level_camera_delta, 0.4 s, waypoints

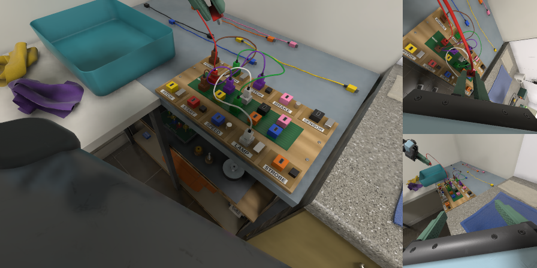R 446 158 14, -34 40 85, 93 -1 38, 110. L 19 139 364, 57 80 19, 82 -53 -22, 17. Base. Head 28 55. Camera 1259, 0 82 57, 100 0 0

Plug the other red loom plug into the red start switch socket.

R500500500 L463600493543530524483 B500500500
